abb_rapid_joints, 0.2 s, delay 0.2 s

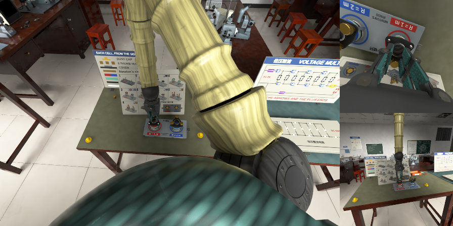R joints 123 6 -5 121 17 -3 17, 577 -292 85, 0 0 -100, 66 75 0, 24. Torso joints 808. Base. Head -38 54. Camera 108 -44 833, 47 -37 -81, -62 -79 0
MoveAbsJ [123.2,6.1,-4.7,120.6,17.0,-2.6,16.7], vmax, fine, tool0;
g_MoveTo 23.7;
Set_torso [807.9];
Set_base [0.0,0.0,0.0];
Set_head [-38.0,53.7];

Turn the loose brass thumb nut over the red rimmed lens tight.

MoveAbsJ [122.6,7.4,-6.8,115.7,16.0,-7.1,15.8], vmax, fine, tool0;
g_MoveTo 22.0;
